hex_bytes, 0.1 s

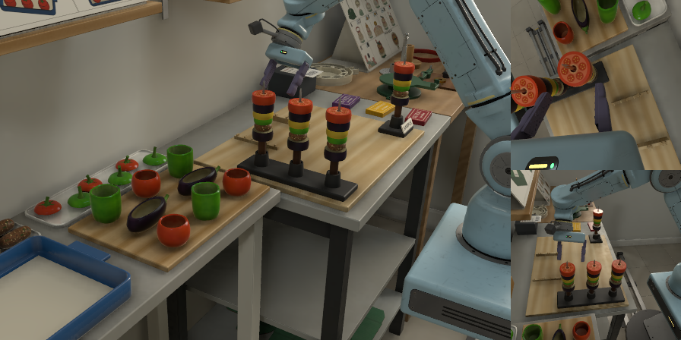R 35 428 1305, -42 79 -45, -72 1 69, 69. Camera 636, 1 45 90, 100 -2 0

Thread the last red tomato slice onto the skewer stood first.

79D81373C800800800014
